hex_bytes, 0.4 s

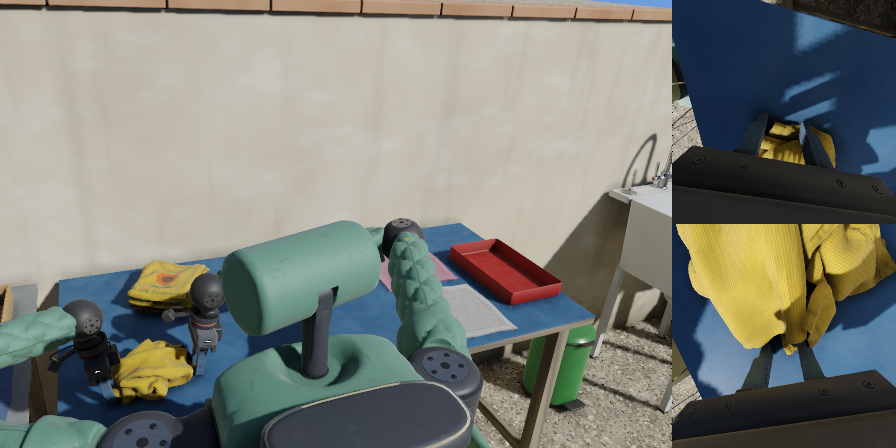R -295 921 1138, -16 99 -7, -38 0 92, 34. L -471 921 1030, 16 98 7, -39 0 92, 44. Base. Camera 1736, 2 41 91, 100 -5 0

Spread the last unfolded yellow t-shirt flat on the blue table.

8008238127E58007FBF947C484482A800800800FFE800800800
